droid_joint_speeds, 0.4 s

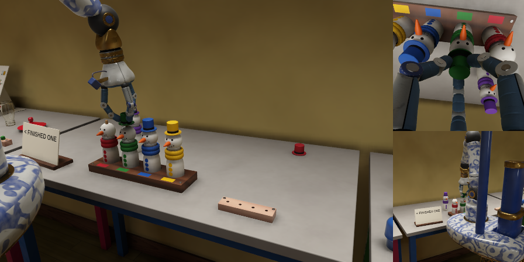R joints 9 9 -34 125 6 41 -90, 342 -244 174, 7 -9 -99, 72 69 -1, 24, tips 0 -18 146, 19 11 146, -17 10 146. Torso joints 473. Base. Camera -455 -538 392, 94 12 -31, 11 -99 -4

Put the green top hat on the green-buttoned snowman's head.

[0.01, 0.04, 0.01, 0.03, 0.01, -0.08, -0.01, 0.94, 0.000, 0.000, 0.000, 0.000, 0.000, 0.000, 0.000, 0.000, 0.000, 0.000, 0.000, 0.000, 0.000]
